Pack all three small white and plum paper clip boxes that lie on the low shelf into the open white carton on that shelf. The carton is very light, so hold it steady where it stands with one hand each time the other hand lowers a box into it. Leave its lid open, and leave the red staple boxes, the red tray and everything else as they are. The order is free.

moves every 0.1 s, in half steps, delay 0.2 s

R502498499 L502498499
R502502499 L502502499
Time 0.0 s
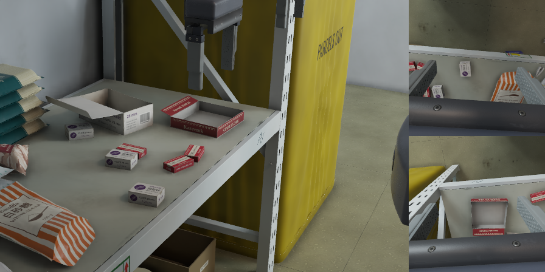C523 R548584609500600500457500410110e615490586 L505583499500600500458500409110e557488453

R502510499e498512501 L502510499e498512501
R502522499e500526500 L502522499e498526501
R502534499e500538500 L500534500e500538500
R500542500e498542501 L500542500e498542501
R500552500e494544501 L502552499e495544503
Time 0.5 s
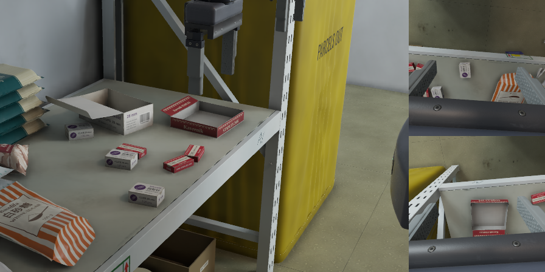C523 R549587609500600500457500410110e614492586 L505586499500600500458500409110e557490453

R502548499e496542500 L502548499e497542502
R502540499e500542500 L502540499e498542501
R502536499e500540500 L502536499e500540500
R502540499e498542501 L502540499e498540501
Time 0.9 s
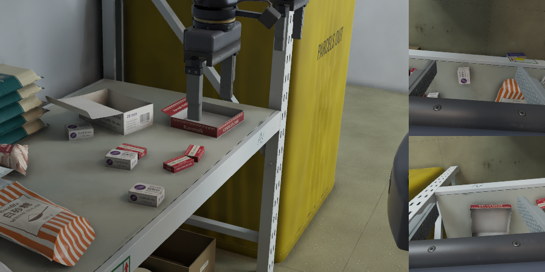C523 R548598609500600500457500410110e614502587 L505597499500600500458500409110e556500454

R502540499e498542501 L502540499e499540503
R502538499e500542500 L502538499e500542500
R500536500e500542500 L500538500e500542500
R500538500e500542500 L500538500e498542501
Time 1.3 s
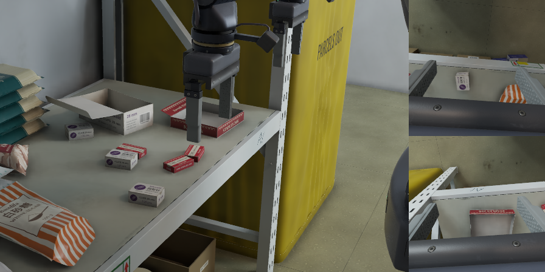C523 R549607609500600500457500410110e614510587 L505605499500600500458500409110e556509454

R502544499e498544501 L503544501e498544501
R502542499e498542501 L502540499e500542500
R502538499e498540501 L502538499e498540501
R500538500e497540499 L500538500e498540501
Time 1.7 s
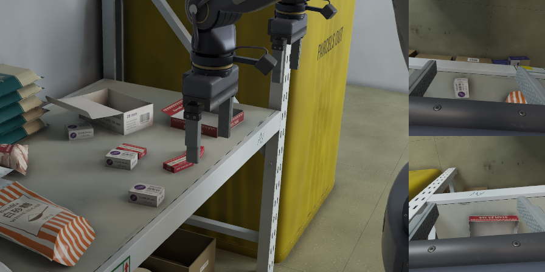C523 R549616609500600500457500410110e614520587 L505615499500600500458500409110e556518454

R500536500e499540498 L500538500e498540501
R501538497e500542500 L502538499e500542500
R502532499e503542501 L502532499e503540498
R502522499e503534498 L502522499e503534498
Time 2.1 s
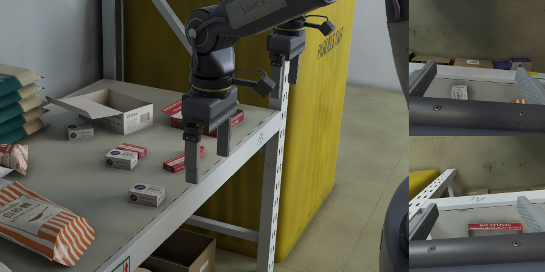C523 R548624609500600500457500410110e614528587 L505623499500600500458500409110e556526454

Re502518499
hold
R501500502
hold
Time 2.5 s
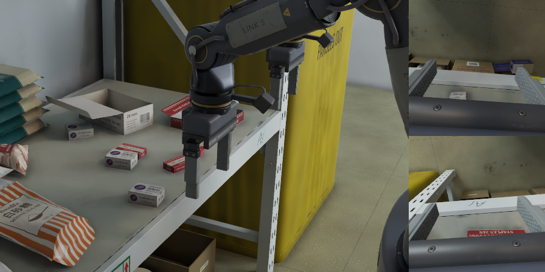C523 R549629608500600500457500410110e615535586 L505628499500600500458500409110e557533453

hold
L497502506497486495470
L492504514496472489500
L488504520496466484500
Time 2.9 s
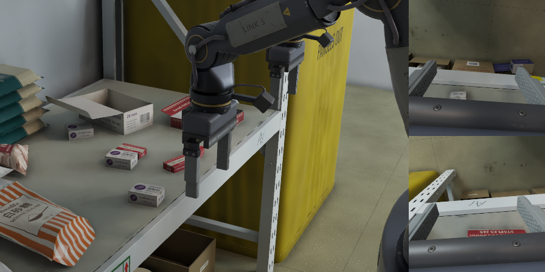C523 R549629609500600500457500410110e615535587 L505628499500600500458500409110e557533453

L488504523496464484500
L485504527496464484500
L485504527498466485500
L483506528500466484500
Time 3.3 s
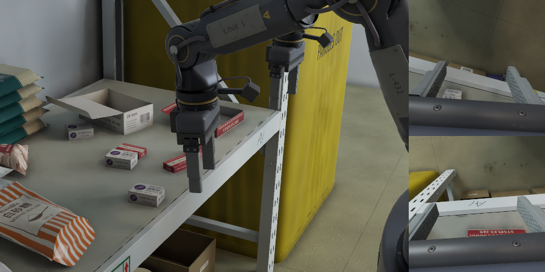C523 R548630609500600500457500410110e615535587 L503629503511599498480500402080e551536460

L483506528500466484500
L484506529501466486500
L483504530503466485500
L483504530505466484500
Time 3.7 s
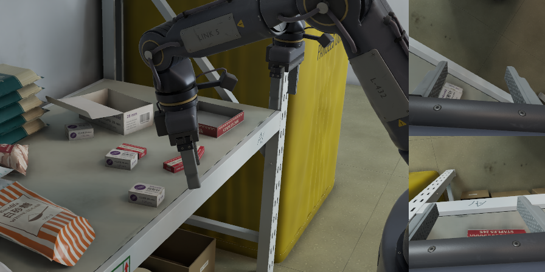C523 R548630609500600500457500410110e615535587 L499630509523597501506500400080e543542466

L481506531506464485500
L482504533506466485500
L482504533506466485500
L481504531508466486500
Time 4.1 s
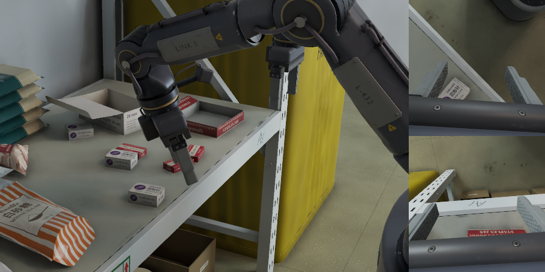C523 R548630609500600500457500410110e615535587 L496631515532594509528500404080e537547470

L479504532509466488500
L478504535509466488500
L478504535511464487500
L477502536512464489500
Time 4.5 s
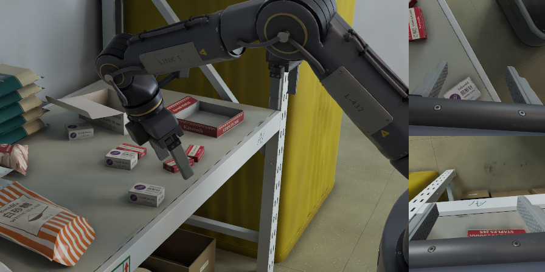C523 R549630609500600500457500410110e615535587 L491633523538589525555500416080e532553472

L476502534512466489500
L474502535513466490500
L472502536513466490500
L470500537514466492500
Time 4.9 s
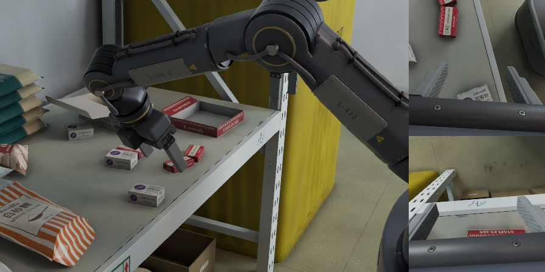C523 R549630609500600500457500410110e615535587 L485634531537583542575500433080e528557472

L469502538514464492500
L468500541515464494500
L465500540516466496500
L462502542516466496500
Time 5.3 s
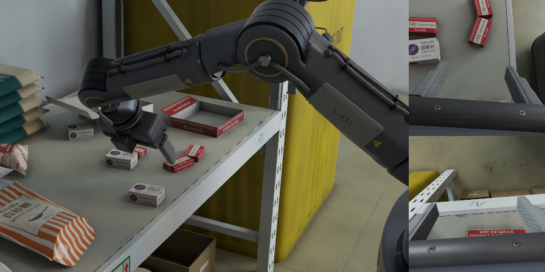C523 R549630609500600500457500410110e615535587 L479634539530575559589500455080e526560472

L457502547516466496500
L451502552517466497500
L444500556516464500500
L438502562516464500500
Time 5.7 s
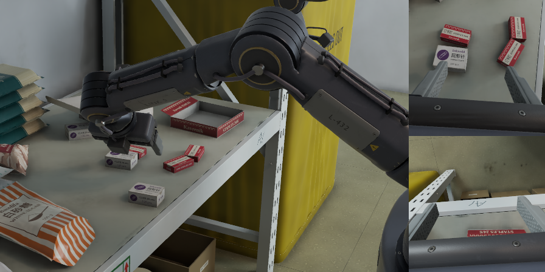C523 R548630609500600500457500410110e615535587 L470635549516567573598500479080e524563472

L437502563516466500500
L439506559517464502500
L445504554516464505500
L454504544516464505500
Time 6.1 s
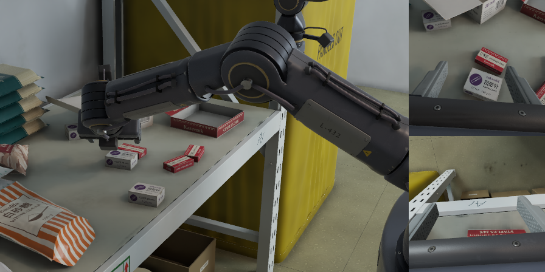C523 R548630609500600500457500410110e615535587 L457636562496558582600500505080e521570477

L463504537516466505500
L471504526516464507500
L479504516516466507500
L490500506509480504500
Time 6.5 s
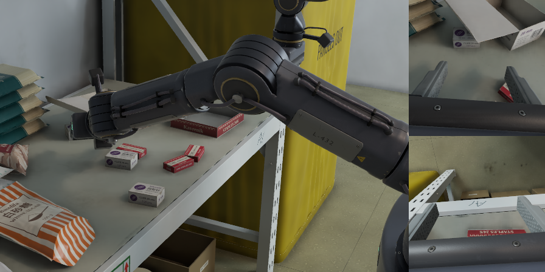C523 R549630609500600500457500410110e615535586 L447637572473547584595500530080e519575480

hold
hold
hold
hold
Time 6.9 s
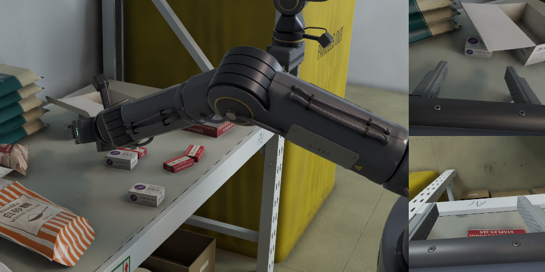C523 R549630609500600500457500410110e615535586 L444638574459541582589500545080e517578476

hold
L503498498
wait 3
L493502520500502500500
L483508539500504500500
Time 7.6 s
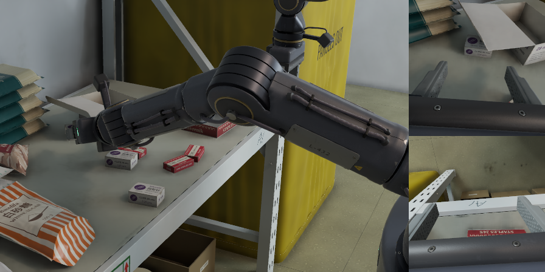C523 R549630609500600500457500410110e615535587 L444638574459541582589500545080e517578476

L480514550500506500500
L479516548
L480516546500502500500
L481518545
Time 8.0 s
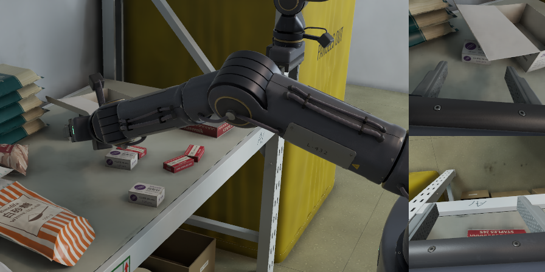C523 R549630609500600500457500410110e615535587 L441640581462541583591500542080e518583486

L485516538
L488514532
L492508518
hold
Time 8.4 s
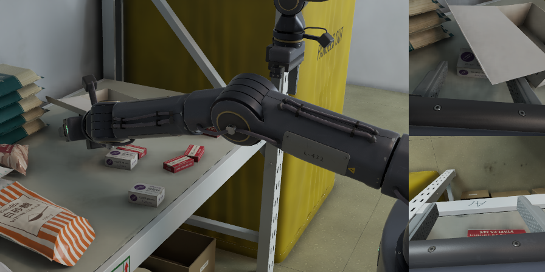C523 R549630609500600500457500410110e615535586 L437644591463541583591500541080e520596498

R501498497
L501496497501500502472
L501498497
hold
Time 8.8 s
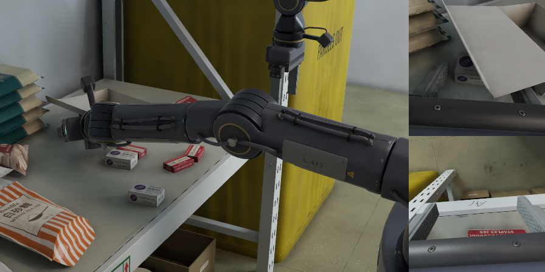C523 R549630609500600500457500410110e615535586 L436645593462541583591500541080e521602501

hold
hold
hold
hold
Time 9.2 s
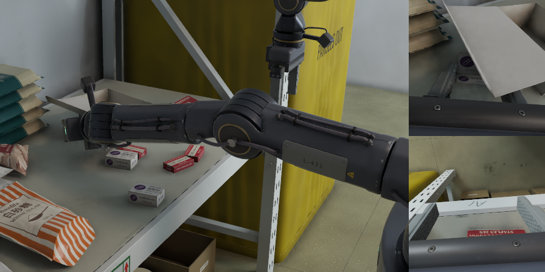C523 R549630609500600500457500410110e615535586 L436645593462541583591500541055e521602501

hold
R498498492499484498460 L510490481500502500500
R494498485499468494460 L519482464500504500500
R490500478498462492460 L520476454502506499500
R490500474498462492460 L521480452499510498500
R490502474498462492500 L519484444500516500500
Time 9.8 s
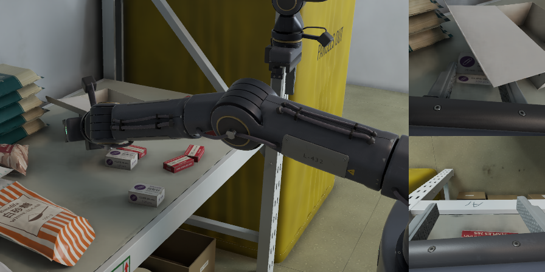C523 R548630607502600499468500405102e614535587 L437643589463541584592500540055e519595497

R488500475501462493500 L518488437500524500500
R486502471501462493500 L515494428500530500500
R486500471501464493500 L514496426500534500500
R484500472501462493500 L512500422502534499500
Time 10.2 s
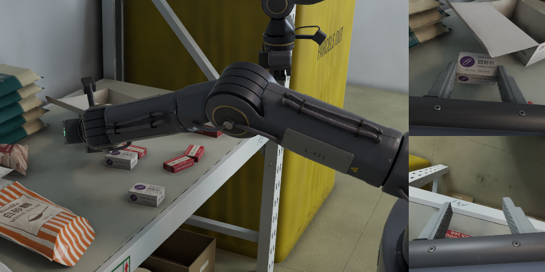C523 R545630602508600500496500400070e609537587 L441640578473541587596500529055e516587485

R485500474502462492500 L510502423500532500500
R487502473502462492500 L509504433500528500500
R486502471502462492500 L509504447500522500500
R484500472503462494500 L506510462500514500500
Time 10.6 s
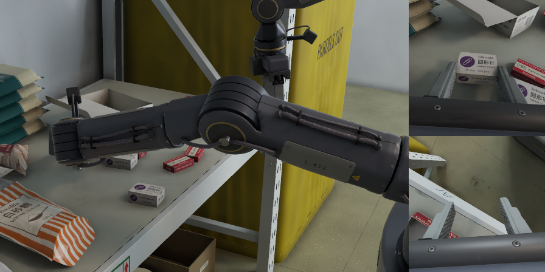C523 R542630596514599503524500403062e604538586 L443640562495540591600500506055e513590476

R485500474503464494500 L502512476
R484500475503464494500 L502516483
R484500475505462493500 L503514485
R483500473506462494500 L504508491
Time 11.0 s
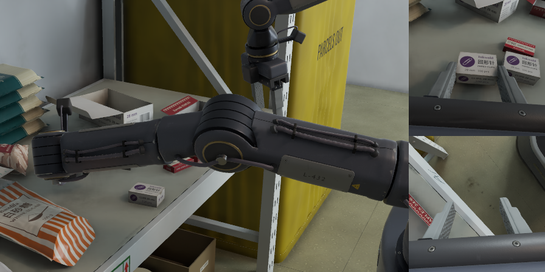C523 R538631590517598510551500414062e599540583 L444643553505541591600500495055e512596473

R483500473506464494500 L503500496500500500520
R482498476506464494500
R482498476506462494500
R482498476505462497500
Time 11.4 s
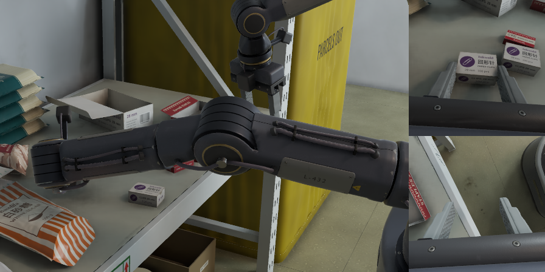C523 R534631584518596519573500431062e595541580 L445645551505540591600500495055e512596472

R481498474505462497500
R479498475508462498500
R478498473508462498500 L502496499
R477498472508462498500 L500488488
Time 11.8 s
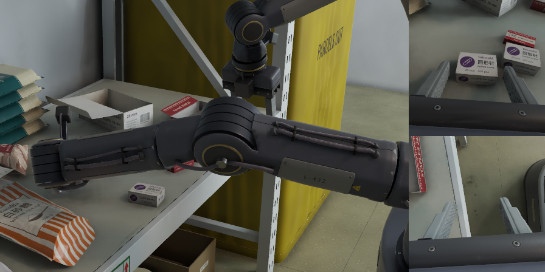C523 R530631579515595528589499455062e591542577 L445645551505541591600500495075e512596472

R477498472508462498500 L500478475
R476496470509462500500 L501470465
R474496471507464501500 L502466462
R473496467507464501500 L499458462
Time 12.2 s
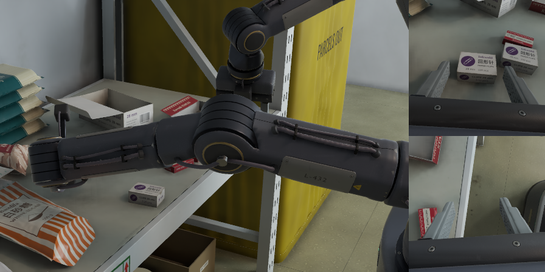C523 R525631573507593537598500482062e588543573 L444643548505541591600500495075e512594470

R472496465507464501500 L499454462
R470496462507462501500 L500460468
R468496459508462502500 L501470477
R465498453508462502500 L500484488
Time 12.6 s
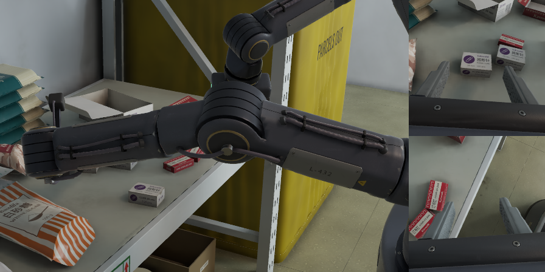C523 R519630566496590543600500510062e586544569 L444634540505541591600500495075e513587464

R464496452506462503500
R458496446507462505500
R455496436507464505500
R450500427507464505500
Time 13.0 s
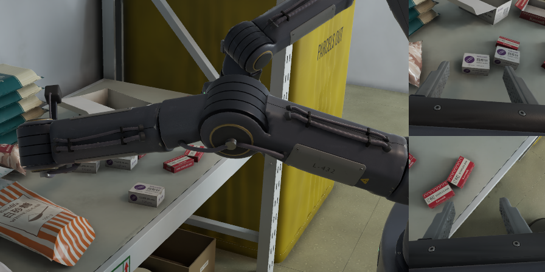C523 R511630556482588545593499538062e583545564 L444631537505541591600500495075e513585463

R448500424506462506500
R446500420506462506500
R448500424506462506500
R454504430506462506500
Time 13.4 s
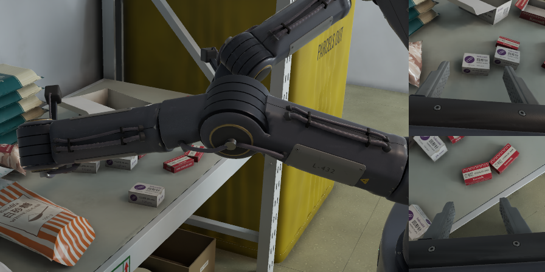C523 R500630541467584542578500562062e578548556 L444631537505541591600500495075e513585463

R461506439504462507500
R467506450503462510500 L503496501
R471506461503462510500
R480508472504462507500
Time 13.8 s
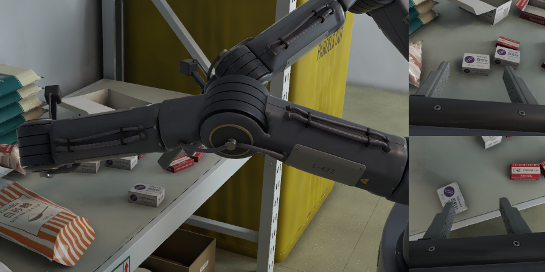C523 R489631525453581534558499582062e574553550 L444631537505541591600500495075e513585463

R487510484504464507500
R493504492501478506500
hold
hold
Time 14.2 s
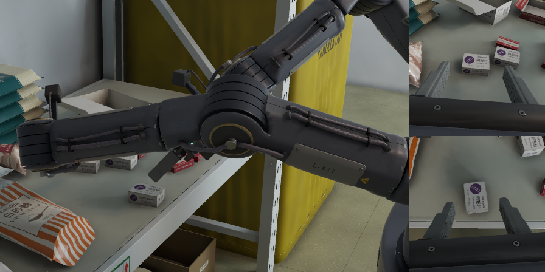C523 R484633519440577522533499594062e573553551 L444631537505541591600500495075e513585463

hold
hold
hold
R504496503 L504498503
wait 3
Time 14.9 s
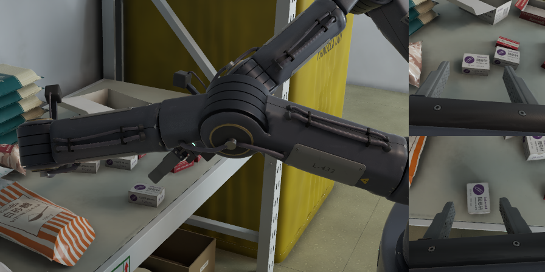C523 R484633518438576520530500595062e574553552 L444631537505541591600500495075e513585463

R497516502
R493532504
R491542505e479526500
R493542504499502498500
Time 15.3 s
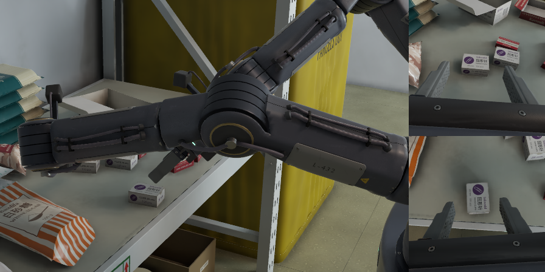C523 R484634519439576520530500595062e573553552 L444631537505541591600500495075e513584463

R493540504
R492532502
R497516502
hold
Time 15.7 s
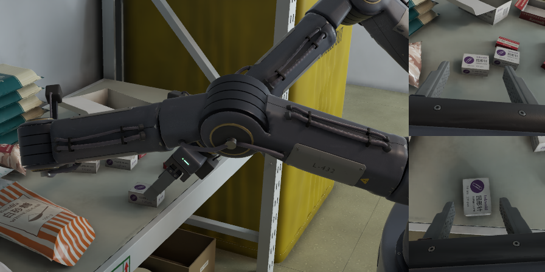C523 R482643519440577520531500595062e569558551 L444631537505541591600500495075e513584463

R501498502
R500498500498500501475
hold
R503498501
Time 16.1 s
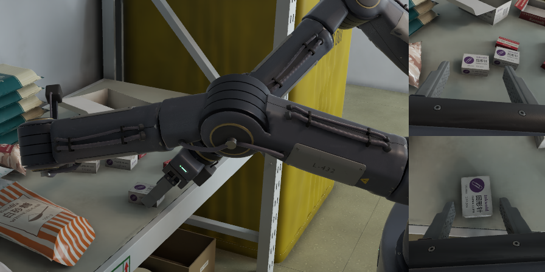C523 R481646520439577520531500595062e568560550 L444631537505541591600500495075e513584463

hold
hold
hold
hold
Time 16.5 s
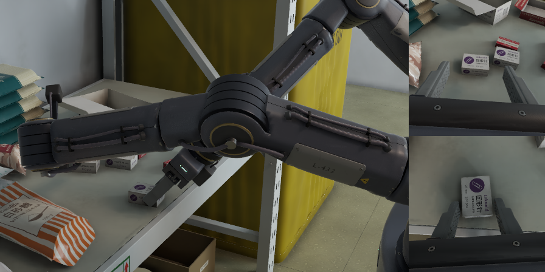C523 R481646520439577519531501595041e568559551 L444631537505541591600500495075e513584463

hold
R507470501 L501498502500500500529
R513446502
R508438518501502502500 L503496501
R498450542
